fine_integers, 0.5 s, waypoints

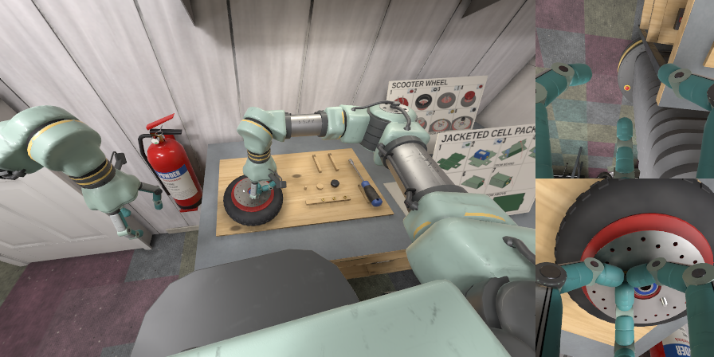R 460 -74 76, 0 0 -100, 4 100 0, 4, tips 0 -10 133, 9 6 133, -9 5 132. L 393 241 149, 1 0 -100, 54 -84 0, 70, tips 0 43 147, 37 -21 147, -37 -21 147. Base. Head -13 49. Camera 101 -15 561, 63 -14 -76, -22 -98 0
46012,-7350,7592,-699,-31395,45,443,0,-997,13251,864,604,13268,-890,485,13228,39310,24139,14851,30111,8849,74,6957,0,4313,14662,3706,-2137,14696,-3674,-2125,14677,0,0,0,-2201,8607

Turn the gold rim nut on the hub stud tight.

46036,-7484,7497,7645,-30450,67,1560,0,-1583,13235,1268,838,13264,-1349,755,13220,39344,24081,14851,30112,8846,70,6987,0,4312,14659,3742,-2146,14701,-3685,-2098,14676,0,-3,2,-2204,8606
